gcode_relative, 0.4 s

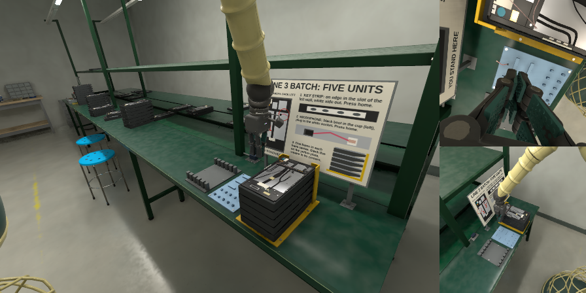R 814 -290 161, 2 8 -100, -99 16 -1, 2. Camera 192 -614 503, 71 57 -41, 59 -80 -9

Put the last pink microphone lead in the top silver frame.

G91 G1 X-0.6 Y1.0 Z-2.7 A-0.7 B0.6 C-3.2 S40.3
